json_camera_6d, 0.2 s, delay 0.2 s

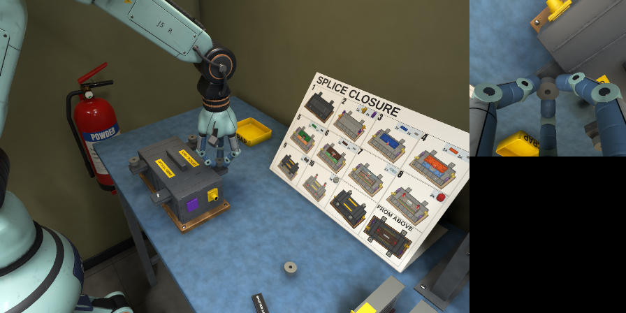R -38 7 771, 2 80 60, -84 -31 44, 19, tips 0 -17 147, 16 9 147, -15 9 147. Base. Camera 581, -2 -80 -60
{"arm": {"position": [-0.038, 0.007, 0.771], "rotation": [-0.541, 0.513, -0.666, -0.841, -0.314, 0.440], "gripper": 0.019, "thumb": [0.000, -0.017, 0.147], "index": [0.016, 0.009, 0.147], "middle": [-0.015, 0.009, 0.147]}, "base": [0.000, 0.000, 0.000]}

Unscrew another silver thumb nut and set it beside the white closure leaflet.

{"arm": {"position": [-0.038, 0.007, 0.770], "rotation": [0.201, 0.591, -0.781, -0.979, 0.136, -0.149], "gripper": 0.005, "thumb": [0.000, -0.006, 0.142], "index": [0.002, -0.001, 0.139], "middle": [0.000, 0.001, 0.139]}, "base": [0.000, 0.000, 0.000]}
